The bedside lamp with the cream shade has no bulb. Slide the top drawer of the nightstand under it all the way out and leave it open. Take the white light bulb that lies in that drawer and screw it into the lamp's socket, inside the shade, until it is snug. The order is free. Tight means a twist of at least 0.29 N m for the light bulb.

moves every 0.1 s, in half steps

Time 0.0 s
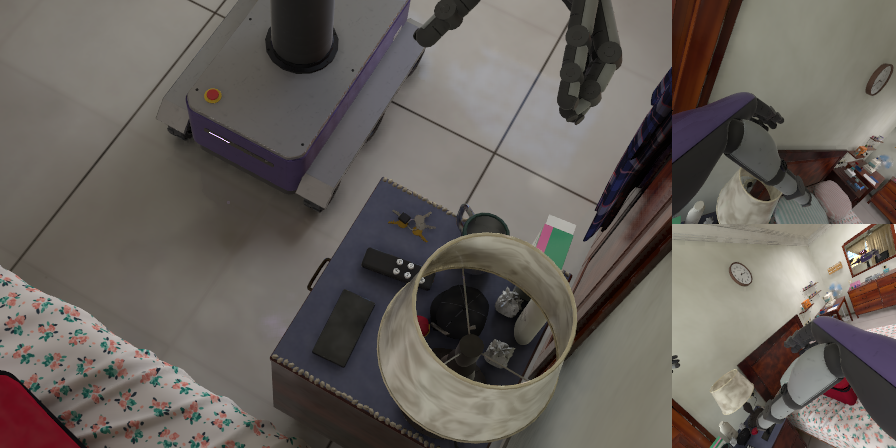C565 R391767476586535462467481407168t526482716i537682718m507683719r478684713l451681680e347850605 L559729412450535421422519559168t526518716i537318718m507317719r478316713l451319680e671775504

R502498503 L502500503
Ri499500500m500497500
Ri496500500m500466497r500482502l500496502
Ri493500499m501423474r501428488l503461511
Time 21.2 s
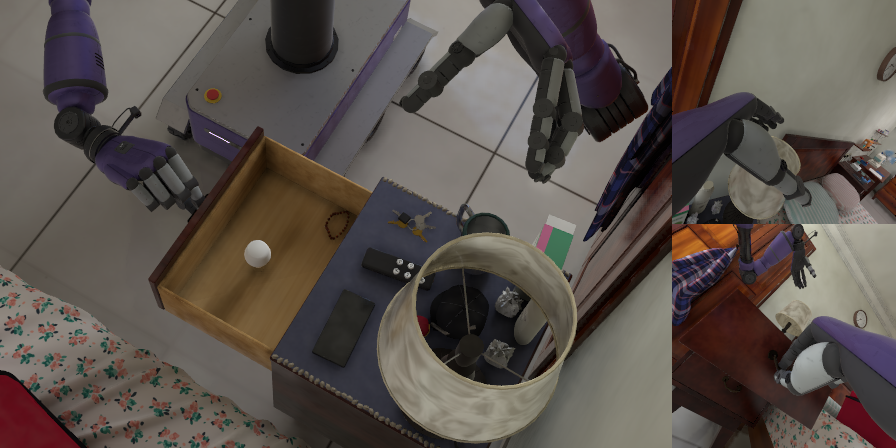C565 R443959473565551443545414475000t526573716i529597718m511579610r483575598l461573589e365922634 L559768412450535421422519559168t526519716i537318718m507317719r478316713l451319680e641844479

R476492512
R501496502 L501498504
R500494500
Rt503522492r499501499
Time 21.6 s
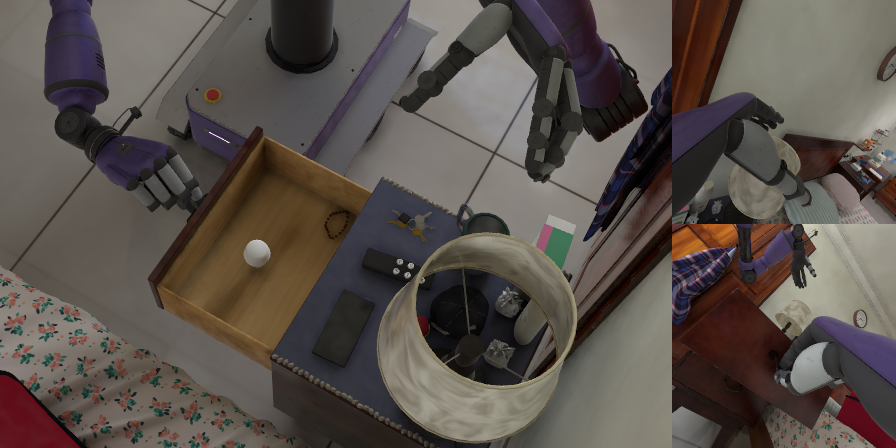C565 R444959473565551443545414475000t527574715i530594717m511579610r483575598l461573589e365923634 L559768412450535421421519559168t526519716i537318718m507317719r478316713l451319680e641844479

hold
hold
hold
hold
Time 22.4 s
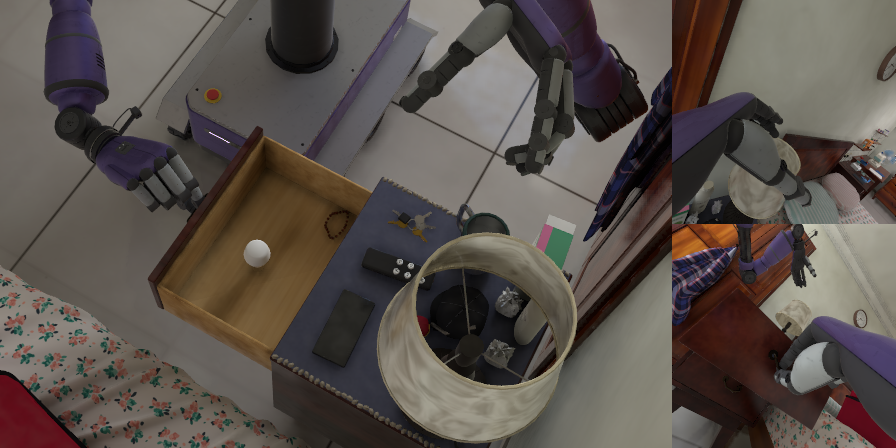C565 R444959473565551443545414475000t527574716i530594717m511579610r482575598l461573589e365923634 L559768412450535421422519559155t526519716i533318718m507356714r478343714l452330685e641844479

Li494500499m503568425r504588407l513606444
Lm503529446r504540419l507566419
Rt503521492i503482493 Ll503519435
Rt503520491i503483493 Lm501502489l500499477
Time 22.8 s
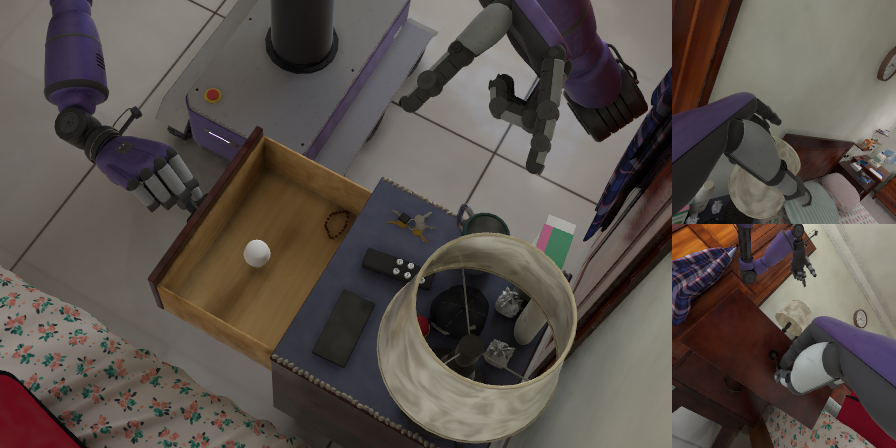C565 R444959473565551443545414475000t527574716i530595717m511579610r482575598l461573589e365923634 L559768412450536421421519559122t526519716i527318717m511424638r482430620l462433613e640844479

Rt502520491r501501500 Lm500500492r500500496l501500497
Ll501500497
Ll501499495
Rt502521492r499500499 Ll501500497
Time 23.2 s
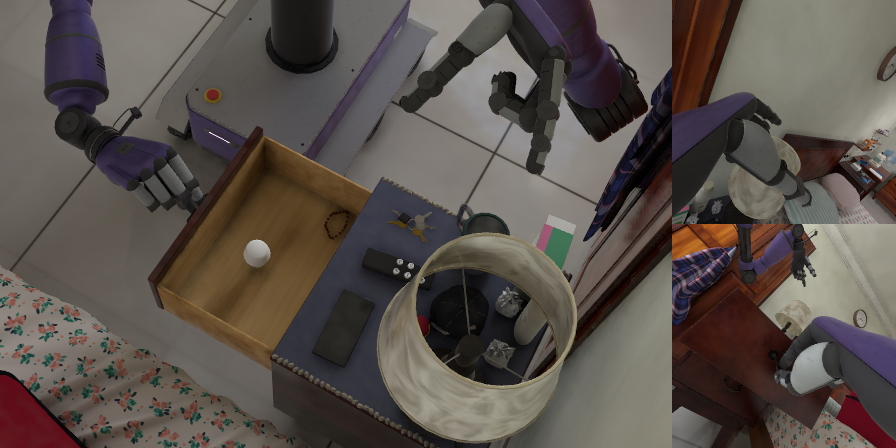C565 R444959473565551443545414475000t527574715i531594717m511579610r483576598l461573589e365923634 L559768412450535421422519559122t526519716i527318717m511424630r482430616l463432605e641844479

Ll501499498
R492492503t501512496i501490497 L495506503500502497500t500493501i499515502e509500506
R491490504t500501500i500499500r501500500 L478522503503508491500t500488501i499520502e540486523
R489490505t500499500i500501500 L461542503504516485500t500488501i500517501e562472540
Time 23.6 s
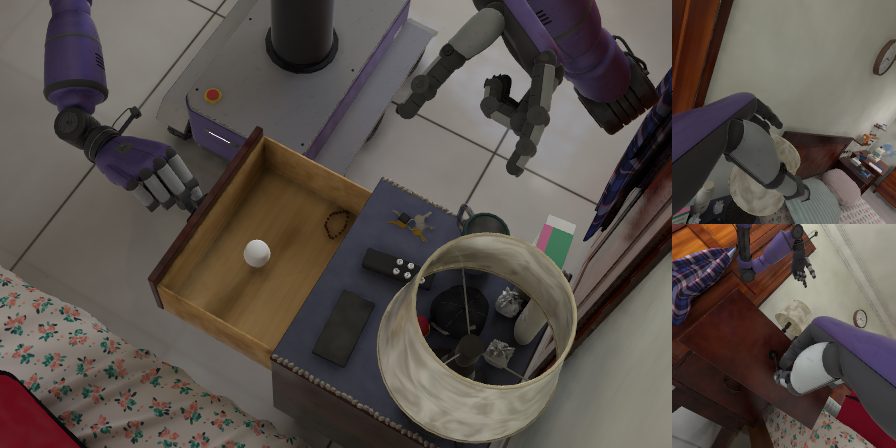C565 R443959473565551443545414475000t527572716i530596718m511579610r483575598l461573589e365923634 L556772412448539424425522562104t527509717i526335719m511424630r482430616l463431604e645842482

R489490505t500498499i500502499 L447560505507522478500t500487500i500513500e548486535
R489492505t500498499i500503499 L439570506507526475500t500487500i500513500e518510519
R491492504t500490500i499507500m500499503r500499503l500499503 L436574506510526476500t500487500i500514500e502520506
R493494505t499485501i497511501m500496507r499499506l501497506 L437578507510526476500t500487500i500513500e497522502
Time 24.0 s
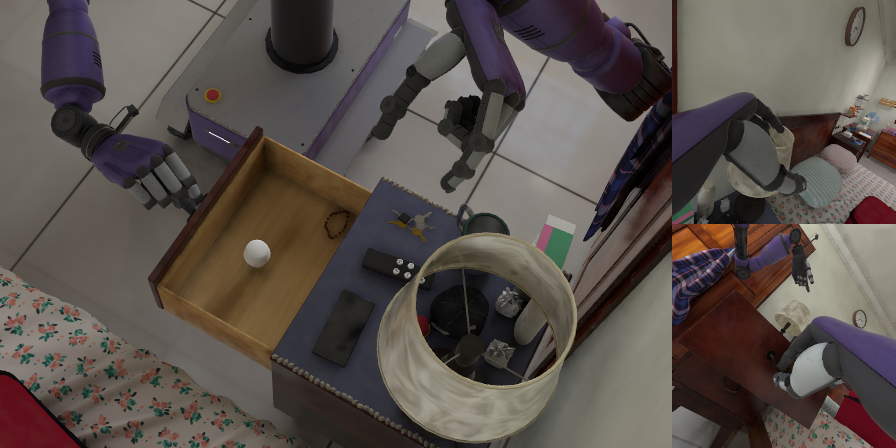C565 R442958474564551443545414475000t527565716i530603718m511578612r484575600l461572590e364922634 L541789414445554436442530576080t527494718i526351719m511424630r482430616l463431604e653840487

R493492507t499486502i496513502m500495510r499498506l502495507 L438576509508526477500t500488500i500513500e494524502
R490490510t499493501i497506501m499499512r499497511l501497508 L438578509508526477500t500488500i500512500e488524496
R485484513t500498501i499500501m499501509r499499507l501500506 L439580511508526477500t500489500i500505500
R478480520m500501505r499501506l501500506 L440582512508526477500t500489500i500503500
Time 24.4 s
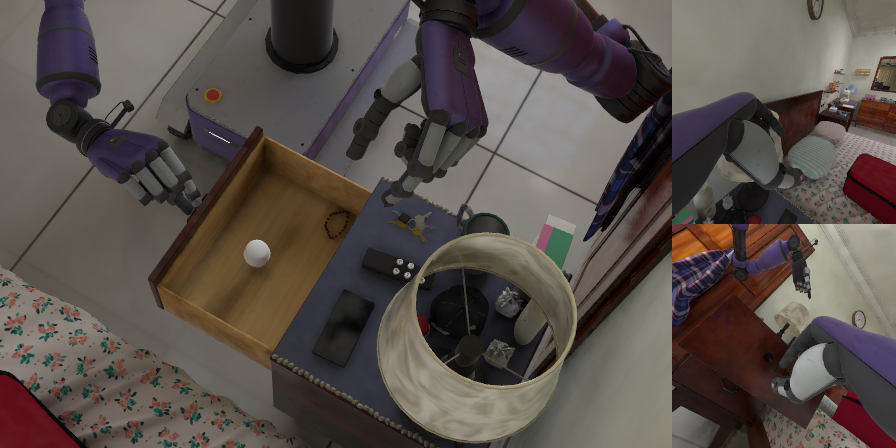C565 R439955476564551443545414475013t526554717i527612720m511575624r482572610l462569600e362922637 L527808416446568450464534587059t527479718i526363719m511424630r482430616l463431604e653843488

R464472525m500500504r500500504l501500503 L443582513507524478500t499500500i500502500
R456466524m500500504l500500503e470484509 L444582517508524480500t500493499i501512499m500500497r500500497l500500497
R454464518m499501504l500500502e468480500 L445584516508524480500t500496500i500501500m500499500r500500501l500501500
R452462511m499501503r500499502l501500502e474482494 L447584515508522480500m500500501r500500501
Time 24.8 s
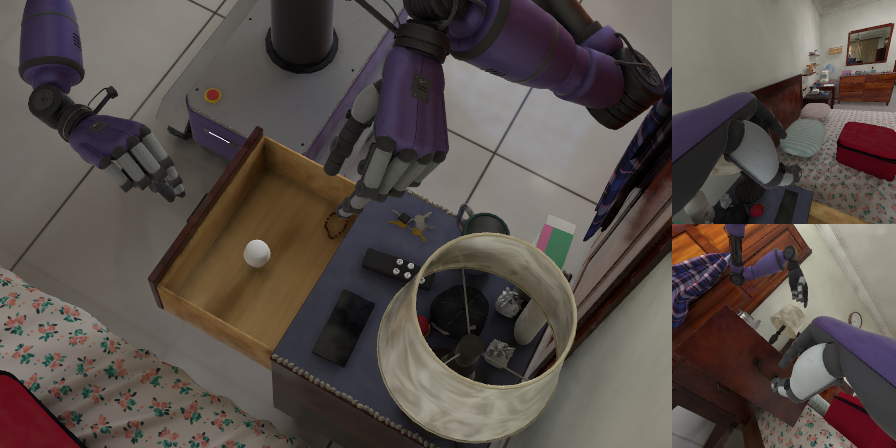C565 R429948480564551442545415474013t526554718i527610720m511575629r483572614l462569603e354919643 L515827419452580464485533593050t527472717i527369719m511424629r483430615l463432603e650846487

R450462505i501500500r500499502e475482488 L448586517508522480500
R452464502m499501501 L448588519506522481500l501500500
R462468502r500499501 L452588521506520481500
R473476504 L454590522506520481500
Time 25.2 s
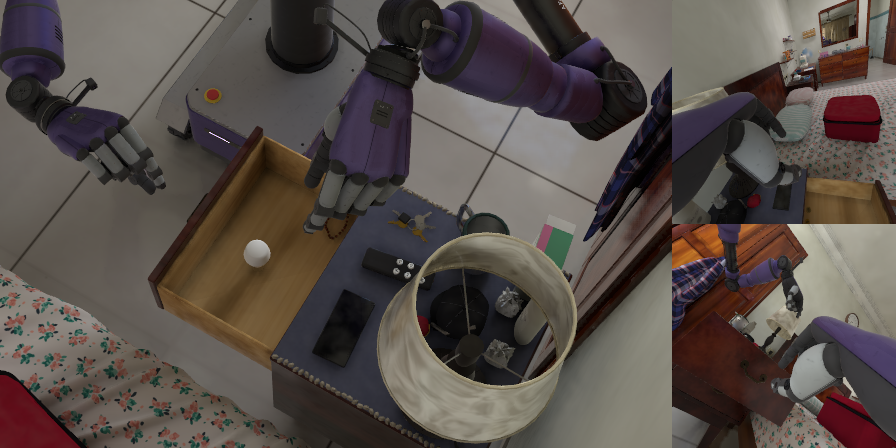C565 R419941481564551443545414475013t526554718i528610720m510576630r483571616l463569604e348915644 L505848424461589475505529596051t527472718i526365719m511424630r483430616l463432604e643852484

R480484502m499500500 L453590523507520483500e450554488
R487490502 L457592525507520483500
R496494501i501500500m499500500 L459594526506518484500
Rm499500500 L461592527506518484500
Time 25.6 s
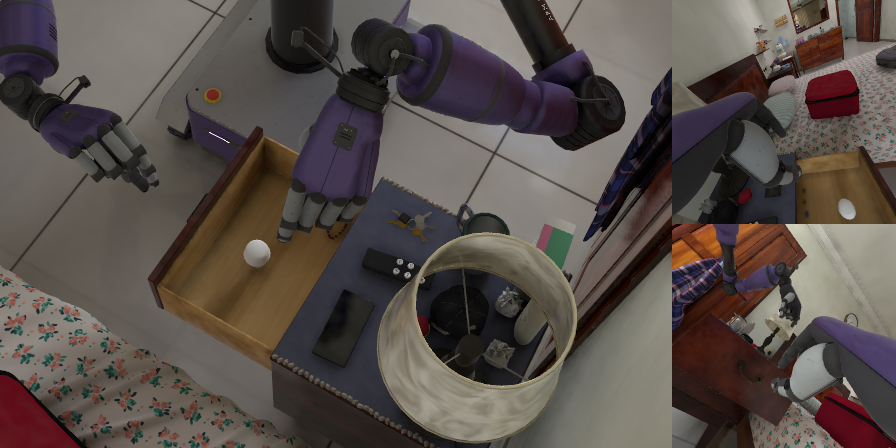C565 R417939481564551443545414475013t526554718i529610720m509576630r483570616l463569604e346914644 L496869429472595485523522595051t527472718i526365719m511424630r483430616l463432604e636861482

Rm498500500 L462594529506518484500
Ri501500500 L463594528504516485500
Ri501500500 L466594528504516485500
Ri502501500 L467594533504516485500e466534500
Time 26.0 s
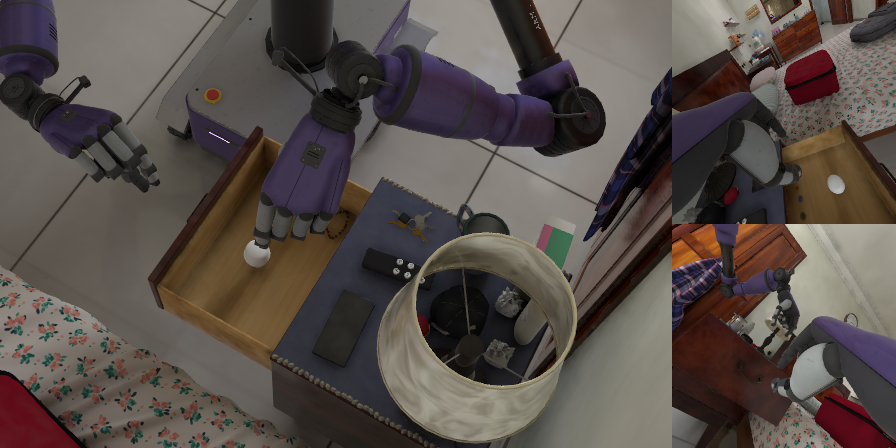C565 R417939481564551443545414475013t526554718i531609720m508577630r483570616l463569604e346914644 L488891435483598492537513592051t527472718i526365719m511424630r483430616l463432604e629868481

Rm499500500 L468596532505516487500
Ri501501500 L472596534505516487500
Rm499500500 L475596534505514487500
Ri501501500m499500500 L476588532504512488500
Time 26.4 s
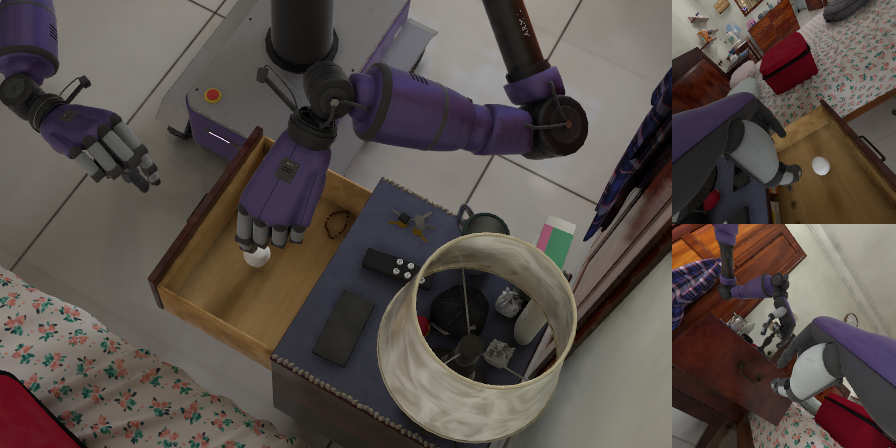C565 R417940481564551443545414475013t526554718i533610720m507577630r483570616l463569604e346914644 L483910441494600498548505588051t527472718i526365719m511424630r483430616l463432604e622875482

L479574526501512492500
Rm499500500 L485556520501508494500
Rm499499500 L490538517502506496500
Ri500501500m498499500 L494524512
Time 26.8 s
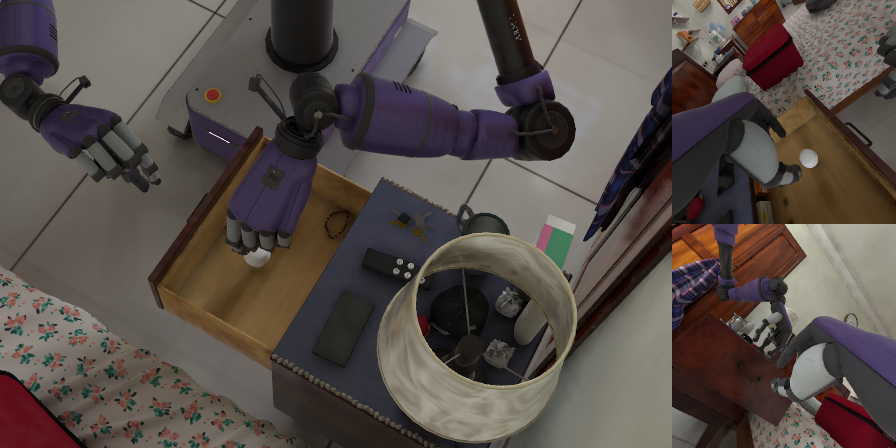C565 R417939481565551443545414475013t526554718i534610720m506577631r483570616l463569604e346914644 L480924446500600500554500584051t527472718i526365719m511424630r483430616l463432604e618880483

Ri501501500
hold
Ri501501500m499500499
Rm498500499 L501498502500500500500
Ri501501500
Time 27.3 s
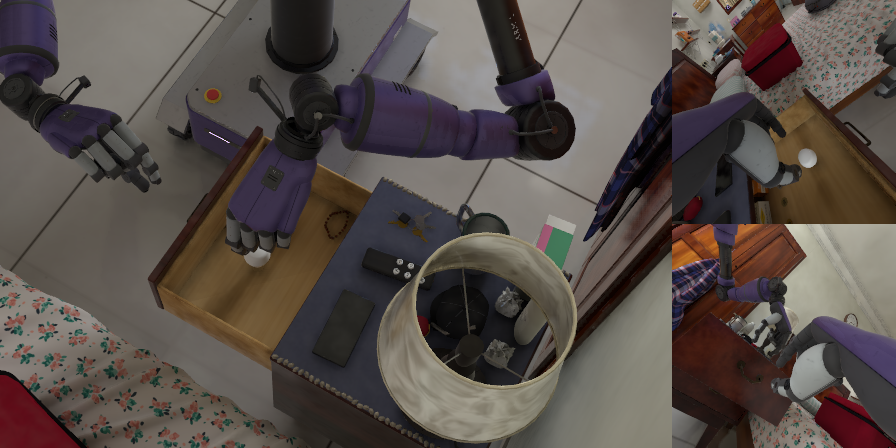C565 R417939481565551443545414475013t526554718i535609719m505576630r483570616l463569604e346914644 L480925447500600500554500584051t527472718i526365719m511424630r483430616l463432604e618881484

hold
R503498500 L500496503
Rm499500500
hold
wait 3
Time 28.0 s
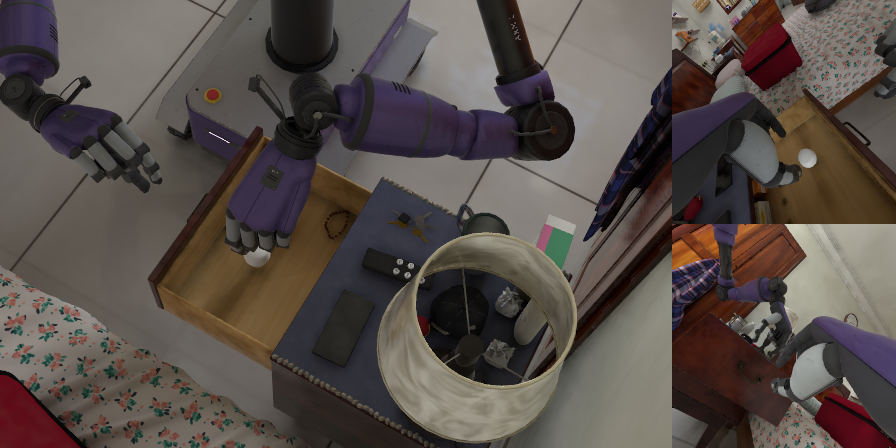C565 R417939481565551443545414475013t526554718i537610719m503576630r483570616l463569604e346914644 L480925447500600500554500584051t527472718i526365719m511424630r483430616l463432604e618881484

hold
hold
hold
hold
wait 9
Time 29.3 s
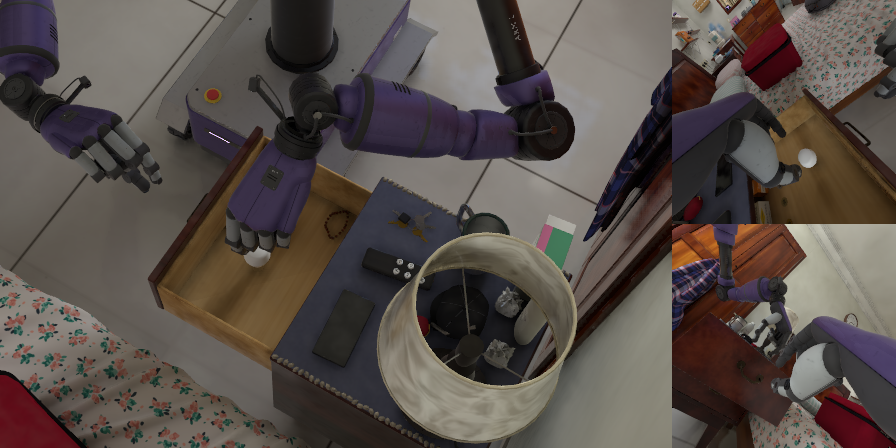C565 R417939481565551443545414475013t526554718i537610719m503576630r483570616l463569604e346914644 L480925447500600500554500584051t527472718i526365719m511424630r483430616l463432604e618881484

L500516503e492504499
L497536502
L496558501
L496568501
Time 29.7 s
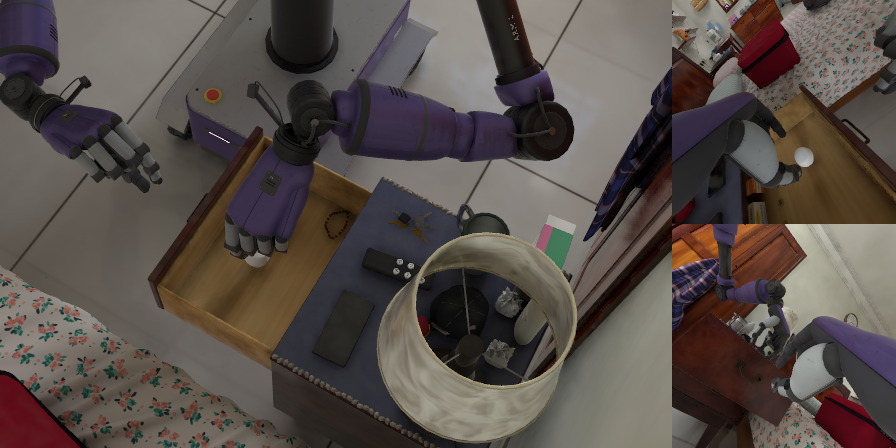C565 R417940481565551443545414475013t526554718i537610719m503576630r483570616l463569604e346914644 L479932447501600500554499584051t527472718i526365719m511424630r483430616l463432604e618883485

L496574501
L497574502
L498562504
L500548503
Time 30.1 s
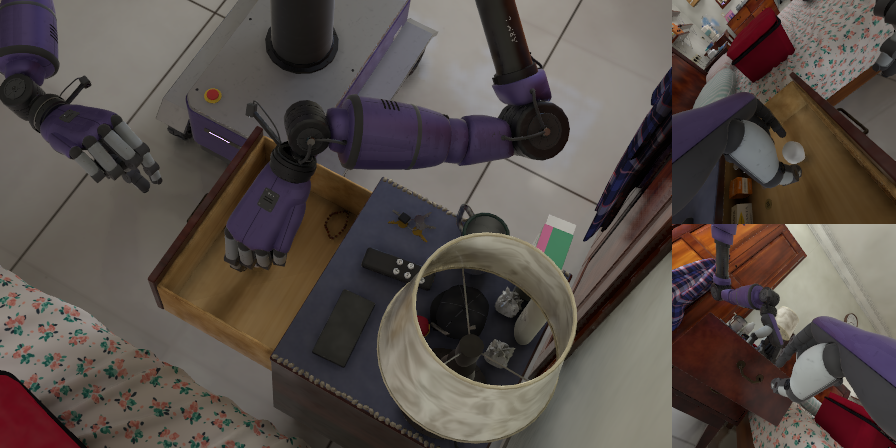C565 R417940481565551443545414475013t526554718i537610719m503576630r483570616l463569604e346914644 L478948447501600501554499584051t527472718i526365719m511424630r483430616l463432604e618888489

L502536503
L501528502t500496500i500503500e495508503
L501518502t500495500m500500499r500500499l500499499e493504500
L501510502t500497500m500499500r500499500l500499500e491508501
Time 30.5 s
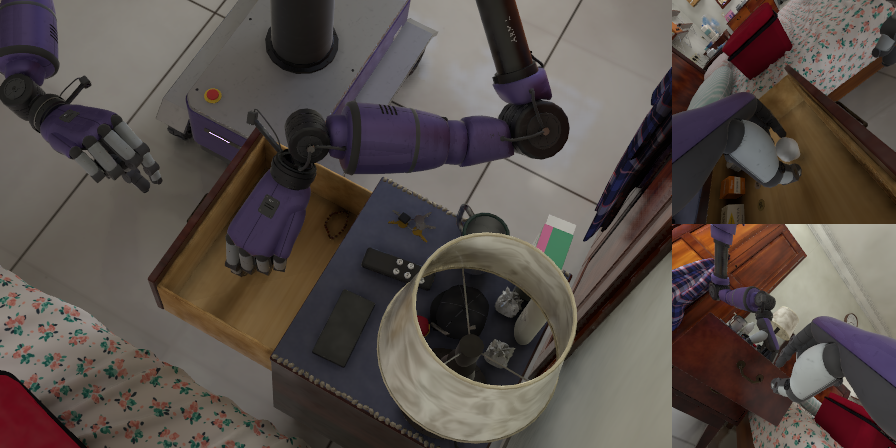C565 R417940481565551443545414475013t526554718i537610719m503576630r483570616l463569604e346914644 L478955447500600500554500584047t527469718i527367719m511424630r483430616l463432604e619890491

L501504502t500495500i500504500m500500499r500500499l500500499
Lt499500500i499500500m500500501r500500501l500500501
Lt500501500
Lt500496500i500503500
